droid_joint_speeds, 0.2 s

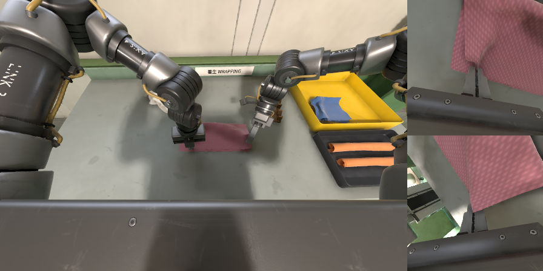R joints 104 32 -124 105 -54 44 -77, 393 -185 39, -57 30 -76, 67 -36 -65, 2. L joints 109 1 -117 124 -58 2 34, 375 52 20, 0 0 -100, 11 -99 0, 2. Torso joints 632. Base. Head 0 58. Camera 119 0 514, 53 0 -85, 0 -100 0

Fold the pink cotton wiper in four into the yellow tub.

[-0.09, -0.01, -0.02, -0.03, 0.03, -0.07, -0.04, 1.00, 0.00, 0.00, 0.00, 0.00, 0.00, 0.00, 0.00, 1.00, 0.000, 0.000, 0.000, 0.00, 0.00, 0.00]
